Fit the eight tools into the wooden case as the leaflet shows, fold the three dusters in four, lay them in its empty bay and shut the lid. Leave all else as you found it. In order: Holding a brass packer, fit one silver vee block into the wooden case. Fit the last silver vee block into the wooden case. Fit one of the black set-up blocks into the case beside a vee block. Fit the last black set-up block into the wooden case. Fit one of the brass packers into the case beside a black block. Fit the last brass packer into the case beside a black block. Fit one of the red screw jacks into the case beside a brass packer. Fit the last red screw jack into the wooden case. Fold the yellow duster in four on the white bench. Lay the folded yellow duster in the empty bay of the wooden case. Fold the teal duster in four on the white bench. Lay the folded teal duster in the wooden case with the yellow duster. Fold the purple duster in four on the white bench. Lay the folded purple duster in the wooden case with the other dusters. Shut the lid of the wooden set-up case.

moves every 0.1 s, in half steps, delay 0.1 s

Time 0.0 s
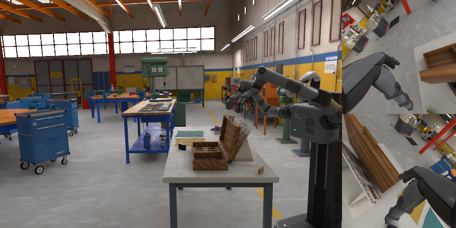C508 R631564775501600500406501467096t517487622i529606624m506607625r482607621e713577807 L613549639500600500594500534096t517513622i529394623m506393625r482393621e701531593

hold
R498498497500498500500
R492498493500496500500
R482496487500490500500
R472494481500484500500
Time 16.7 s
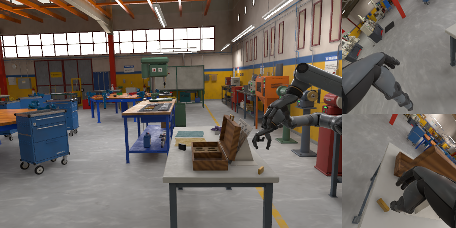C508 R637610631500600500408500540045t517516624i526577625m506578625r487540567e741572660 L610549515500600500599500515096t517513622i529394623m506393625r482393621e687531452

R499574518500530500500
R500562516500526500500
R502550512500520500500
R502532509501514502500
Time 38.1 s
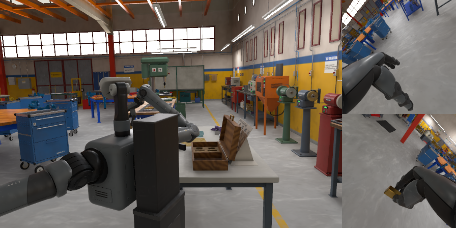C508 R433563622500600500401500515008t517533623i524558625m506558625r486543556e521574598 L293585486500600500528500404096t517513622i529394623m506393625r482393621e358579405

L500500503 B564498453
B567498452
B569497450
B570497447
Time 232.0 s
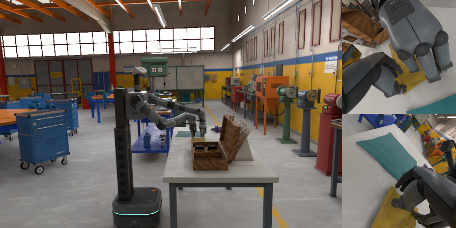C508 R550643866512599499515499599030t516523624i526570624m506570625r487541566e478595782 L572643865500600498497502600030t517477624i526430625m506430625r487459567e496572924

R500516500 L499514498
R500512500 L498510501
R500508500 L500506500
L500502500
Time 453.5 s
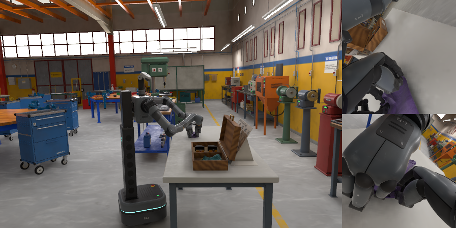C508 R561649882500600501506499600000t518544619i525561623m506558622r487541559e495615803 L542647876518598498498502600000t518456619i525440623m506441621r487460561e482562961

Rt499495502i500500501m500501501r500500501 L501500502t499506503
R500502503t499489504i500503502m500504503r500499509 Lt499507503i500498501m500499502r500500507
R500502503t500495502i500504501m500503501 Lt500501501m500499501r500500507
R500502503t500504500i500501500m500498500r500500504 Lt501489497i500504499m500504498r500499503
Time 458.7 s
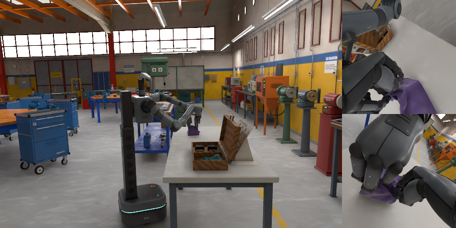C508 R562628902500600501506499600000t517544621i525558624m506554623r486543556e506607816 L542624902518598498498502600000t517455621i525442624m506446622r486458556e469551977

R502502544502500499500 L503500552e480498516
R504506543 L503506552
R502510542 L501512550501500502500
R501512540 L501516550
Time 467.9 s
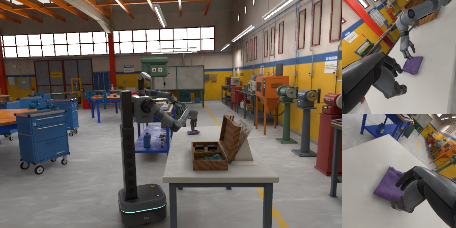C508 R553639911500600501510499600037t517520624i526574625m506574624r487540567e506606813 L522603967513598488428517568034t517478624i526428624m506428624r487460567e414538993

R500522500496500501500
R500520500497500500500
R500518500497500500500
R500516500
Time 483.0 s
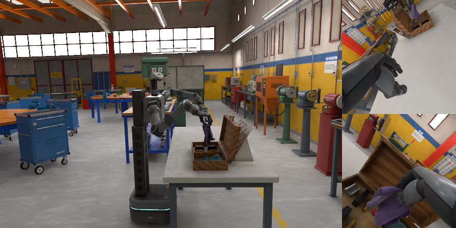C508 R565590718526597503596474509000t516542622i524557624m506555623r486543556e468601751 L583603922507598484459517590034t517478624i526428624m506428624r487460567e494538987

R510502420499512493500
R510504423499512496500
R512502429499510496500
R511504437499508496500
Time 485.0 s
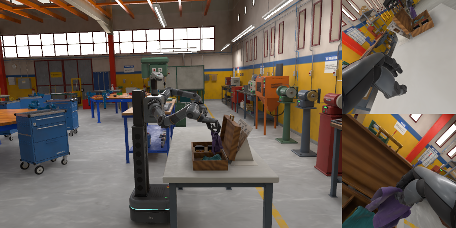C508 R573594678534594497594466492000t516542622i524557624m506555623r486543556e483583746 L583603922507598484459517590034t517478624i526428624m506428624r487460567e494538987

hold
R500504500
R500508500
R500512500
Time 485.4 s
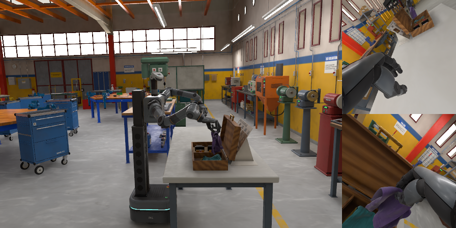C508 R573595678534594497594466493000t516542622i524557624m506555623r486543556e483584746 L583603922507598484459517590034t517478624i526428624m506428624r487460567e494538987

R500516500500502503500
R500524500
R501530502
R501534502500502503500
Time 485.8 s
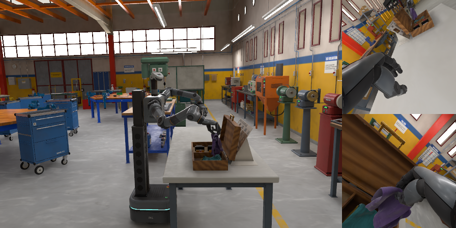C508 R573600678533594497594467492000t516542622i524557624m506555623r486543556e482586746 L583603922507598484459517590034t517478624i526428624m506428624r487460567e494538987

R500532500
R496530498501500504500
R490526500501500504500
R484520502501502504500
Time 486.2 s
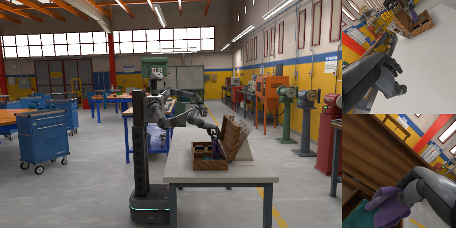C508 R572606678530595497595470491000t516542622i524557624m506555623r486543556e482587747 L583603922507598484459517590034t517478624i526428624m506428624r487460567e494538987

R478520502501502507500
R473516501501500507500
R471514502501500507500
R471516502502500509500
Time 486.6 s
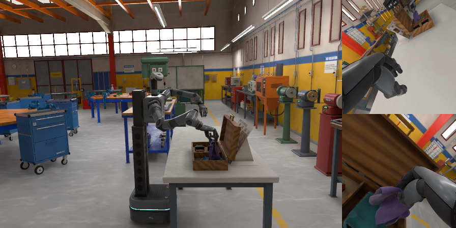C508 R567610678526597497596474490000t516542622i524557624m506555623r486543556e479590747 L583603922507598484459517590034t517478624i526428624m506428624r487460567e494538987

R471516502502500509500
R473518501501500507500
R474520503501500507500
R474520503501498507500
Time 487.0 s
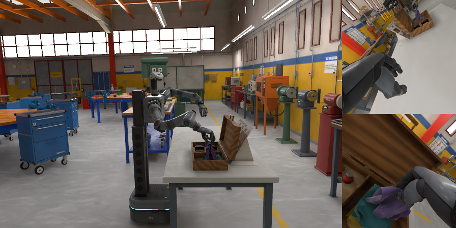C508 R560615679520598498598480490000t516542622i524557624m506555623r486543556e474592747 L583603922507598484459517590034t517478624i526428624m506428624r487460567e494538987

R473520501501500507500
R474520500501500507500
R476522502501500507500
R478522502501500504500
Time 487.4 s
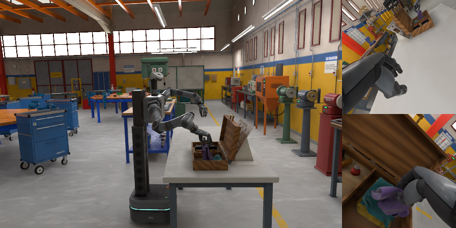C508 R555618679515599498598485490000t516542622i524557624m506555623r486543556e471594747 L583603922507598484459517590034t517478624i526428624m506428624r487460567e494538987

R478522502501500504500
R480522501501500507500
R480524501501500507500
R483524501501500504500
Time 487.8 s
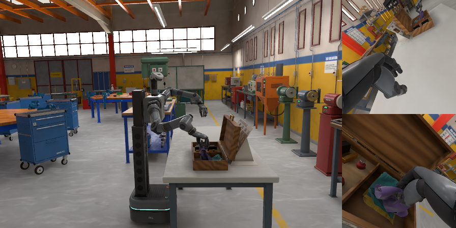C508 R550623679511599499599489490000t516542622i524557624m506555623r486543556e468596748 L583603922507598484459517590034t517478624i526428624m506428624r487460567e494538987

R484522502501500504500
R486518501501500504500
R488514502500500503500
R493510501500500503500
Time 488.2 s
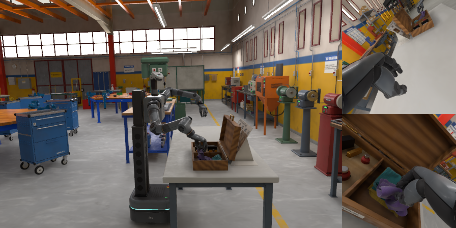C508 R547628680508600500599492490000t516542622i524557624m506555623r486543556e466597748 L583603922507598484459517590034t517478624i526428624m506428624r487460567e494538987

R494506499
R497502500
hold
R500500500
hold
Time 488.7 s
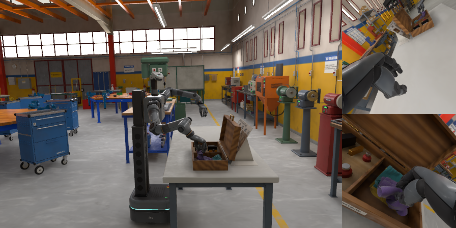C508 R546629680507600499599493490000t516542622i524557624m506555623r486543556e465598748 L583603922507598484459517590034t517478624i526428624m506428624r487460567e494538987

hold
R500500500500500497500
R502500499498500494500
R503502500498500488500
R504504502499500486500
R506504501499500483500
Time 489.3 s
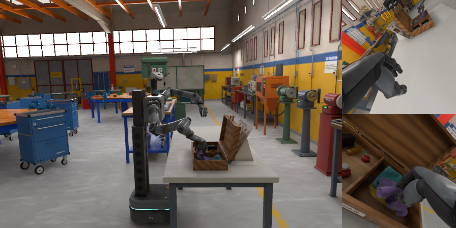C508 R546629680512599499599488490000t516542622i524557624m506555623r486543556e465599749 L583603922507598484459517590034t517478624i526428624m506428624r487460567e494538987

R504504499498500481500
R504506499498500481500
R506506501498500481500
R506506501498500481500
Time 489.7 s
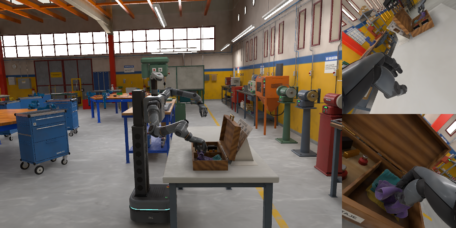C508 R548630680526596497596474491000t516542622i524557624m506555623r486543556e463604752 L583603922507598484459517590034t517478624i526428624m506428624r487460567e494538987

R504508499498500481500
R503508500499500483500
R503508500499500483500
R502506499500500487500
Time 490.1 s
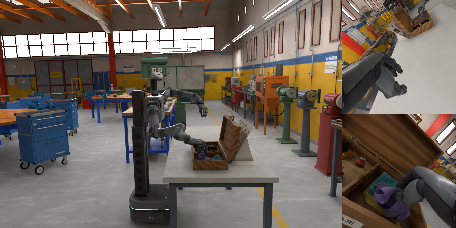C508 R549632680537593496592462491000t516542622i524557624m506555623r486543556e462607755 L583603922507598484459517590034t517478624i526428624m506428624r487460567e494538987

R502504499499500493500
R503502500499500496500
R501500502
hold
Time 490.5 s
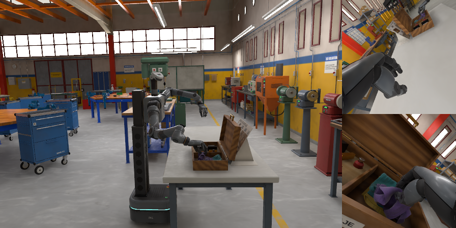C508 R550633680544590496589456491000t516542622i524557624m506555623r486543556e463608756 L583603922507598484459517590034t517478624i526428624m506428624r487460567e494538987

hold
R500496500501500502500
R502490499500500503500
R502482499499500506500
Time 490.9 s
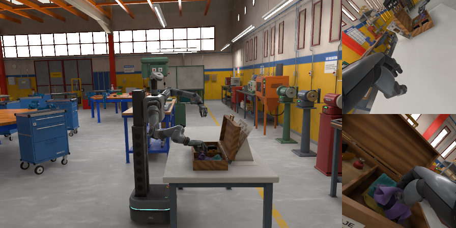C508 R550632680544590496589456491000t516542622i524557624m506555623r486543556e463608756 L583603922507598484459517590034t517478624i526428624m506428624r487460567e494538987

R503476500501500507500
R504468502501500507500
R506462501501500507500
R509456498502500509500
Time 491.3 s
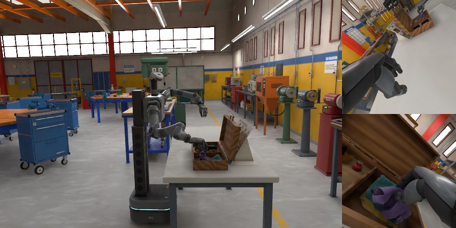C508 R551628680539592496591460491000t516542622i524557624m506555623r486543556e463606754 L583603922507598484459517590034t517478624i526428624m506428624r487460567e494538987

R512456498502500509500
R516454500501500507500
R517454499
R520454499500500503500
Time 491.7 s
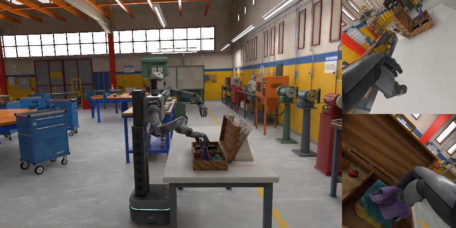C508 R553618679534594497594466491000t516542622i524557624m506555623r486543556e465601751 L583603922507598484459517590034t517478624i526428624m506428624r487460567e494538987

R520454499
R523454500500500503500
R524456498
R527460499
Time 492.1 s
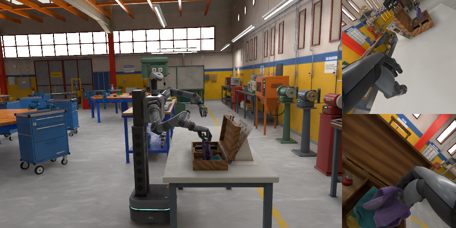C508 R558609679532595497594468491000t516542622i524557624m506555623r486543556e469596748 L583603922507598484459517590034t517478624i526428624m506428624r487460567e494538987

R530468499
R532476498
R534482498
R539490497
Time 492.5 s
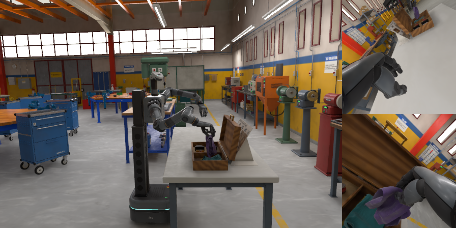C508 R564602679531595497594468491000t516542622i524557624m506555623r486543556e474590746 L583603922507598484459517590034t517478624i526428624m506428624r487460567e494538987

R542496498
R542498498
R539496497
R533496497500502497500
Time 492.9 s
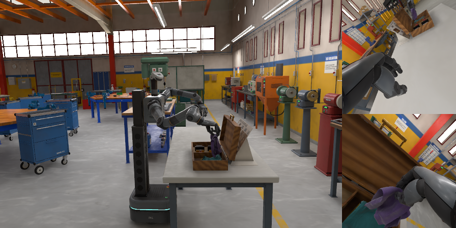C508 R573600678531595497594468491000t516542622i524557624m506555623r486543556e482585746 L583603922507598484459517590034t517478624i526428624m506428624r487460567e494538987

R526498497
R518500501
R512498498
hold
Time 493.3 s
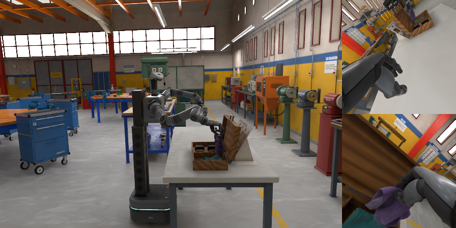C508 R579600678532595497594468490000t516542622i524557624m506555623r486543556e487582747 L583603922507598484459517590034t517478624i526428624m506428624r487460567e494538987

R500500500
hold
hold
hold
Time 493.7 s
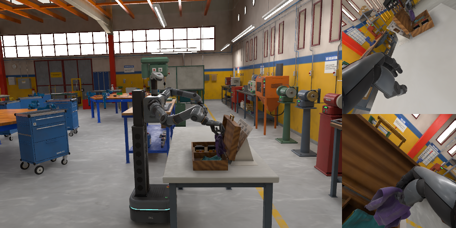C508 R579600678532595497594467490000t516542622i524557624m506555623r486543556e488581747 L583603922507598484459517590034t517478624i526428624m506428624r487460567e494538987

hold
hold
hold
hold
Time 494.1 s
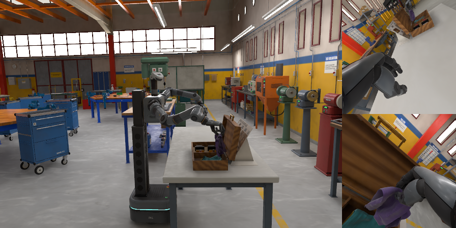C508 R579600678532595497594467490000t516542622i524557624m506555623r486543556e488581747 L583603922507598484459517590034t517478624i526428624m506428624r487460567e494538987

hold
hold
hold
R500498500
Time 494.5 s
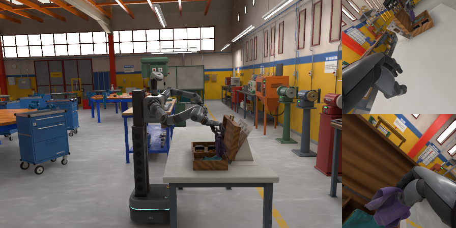C508 R579600678532595497594467490000t516542622i524557624m506555623r486543556e488581747 L583603922507598484459517590034t517478624i526428624m506428624r487460567e494538987

hold
hold
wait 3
R500502500
R500506500
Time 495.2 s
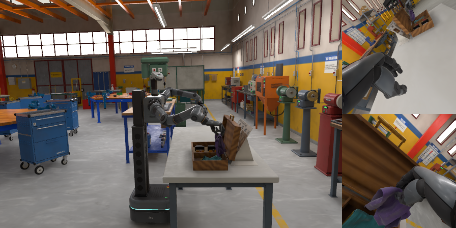C508 R579600678532595497594467490000t516542622i524557624m506555623r486543556e488581747 L583603922507598484459517590034t517478624i526428624m506428624r487460567e494538987

R498512501
R498516501
R496520501
R490524500500500503500
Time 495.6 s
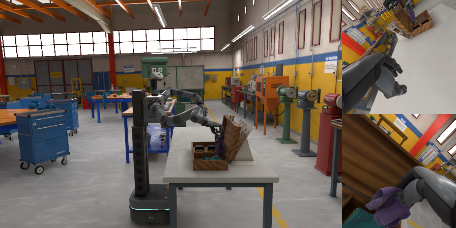C508 R579603678532595497594467490000t516542622i524557624m506555623r486543556e488582747 L583603922507598484459517590034t517478624i526428624m506428624r487460567e494538987

R487524500
R483522501500500503500
R481520502501500504500
R478518502501500504500
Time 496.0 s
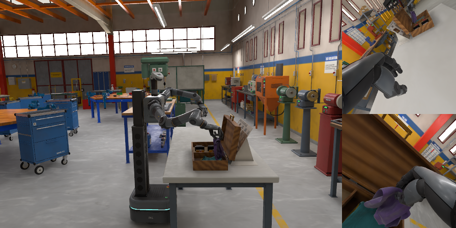C508 R576608678530595497595469490000t516542622i524557624m506555623r486543556e485585747 L583603922507598484459517590034t517478624i526428624m506428624r487460567e494538987

R476518502501500504500
R473520501501500504500
R476520502501498507500
R476522502
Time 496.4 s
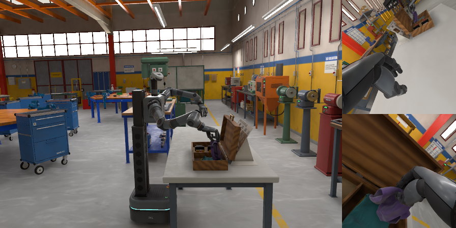C508 R571612678527596497596473490000t516542622i524557624m506555623r486543556e481589747 L583603922507598484459517590034t517478624i526428624m506428624r487460567e494538987

R476522502501500504500
R474522503502500506500
R474520503501500507500
R474522503499500506500
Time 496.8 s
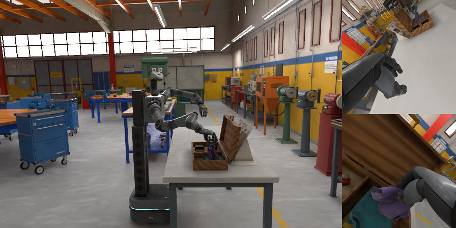C508 R564617679522597498597478491000t516542622i524557624m506555623r486543556e476592747 L583603922507598484459517590034t517478624i526428624m506428624r487460567e494538987

R476522502501500504500
R477520500501500504500
R477520500
R478522502500500503500
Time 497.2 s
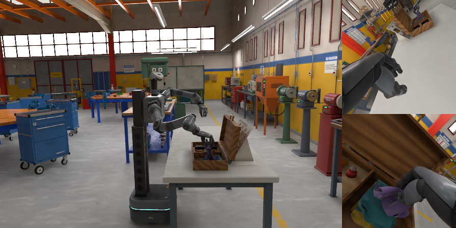C508 R560621679520598498598480490000t516542622i524557624m506555623r486543556e473594747 L583603922507598484459517590034t517478624i526428624m506428624r487460567e494538987

R478520502
R478520502501500502500
R478520502
R480518501
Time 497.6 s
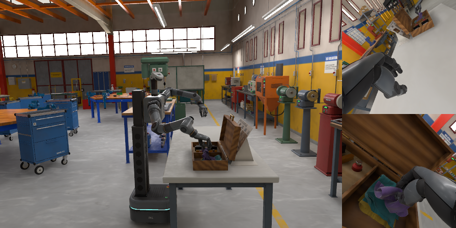C508 R555626679518598499598482490000t516542622i524557624m506555623r486543556e469596748 L583603922507598484459517590034t517478624i526428624m506428624r487460567e494538987

R483518501
R483516501
R484516502499500498500
R486514501
